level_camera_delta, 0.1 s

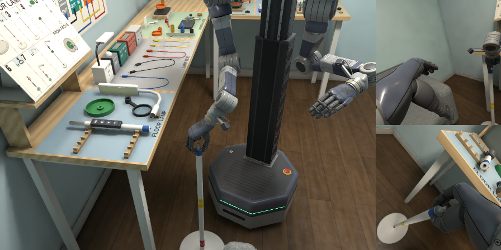R 5 849 961, 1 100 0, -99 1 -16, 17, tips 16 31 124, 24 63 125, 6 63 124, -10 42 56, -22 41 51. L 433 659 935, -63 77 -7, 54 50 68, 96, tips 15 12 123, 21 -106 124, 4 -106 125, -13 -107 122, -28 -104 102. Base. Camera 1604, -3 60 80, 100 5 0

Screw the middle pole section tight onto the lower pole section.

R499501500501550500485t502519493i498490497m500490496r500502499l500500500 L500500500500500500500 B500500500
